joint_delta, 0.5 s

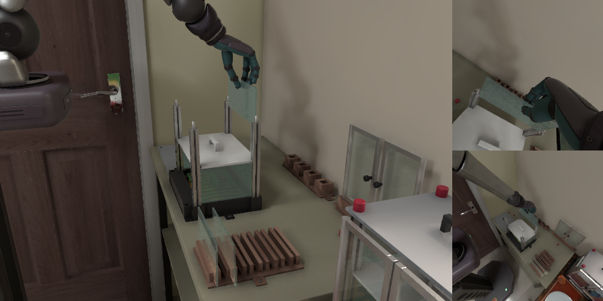R joints -6 26 -8 113 -63 -5 66, 579 22 313, 11 3 -99, 99 1 11, 0, tips 15 41 124, 21 55 126, 4 56 125, -13 57 122, -28 70 109. Torso joints 839. Base. Camera 245 -941 506, 27 90 -35, 96 -29 -1

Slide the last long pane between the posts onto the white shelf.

R410542392505588441448500t499509497i500494497m500497499r500500500l501500500 B500500500
